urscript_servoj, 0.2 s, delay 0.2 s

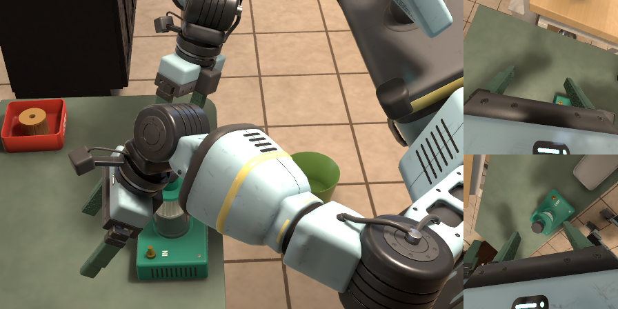R joints 136 12 -83 96 -91 88 127, 503 40 1049, 32 15 -94, -61 -72 -32, 86. L joints -35 131 78 101 -101 73 55, 627 272 1054, 57 2 -82, 2 -100 0, 100. Torso joints 366. Base. Camera 505 934 1786, -8 -74 -67, -99 11 0
servoj([2.3662, 0.2078, -1.4425, 1.6772, -1.5935, 1.5408, 2.2162]) # right
rq_move(55) # right
servoj([-0.6079, 2.2796, 1.3606, 1.7580, -1.7609, 1.2737, 0.9578]) # left
rq_move(22) # left
set_torso([0.366])
set_base([0.000, 0.000, 0.0000])

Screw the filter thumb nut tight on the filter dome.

servoj([2.3723, 0.3783, -1.3982, 1.9226, -1.6705, 1.4702, 2.1448]) # right
rq_move(51) # right
servoj([-0.6084, 2.2794, 1.3603, 1.7568, -1.7608, 1.2735, 0.9566]) # left
set_base([0.000, 0.000, 0.0001])
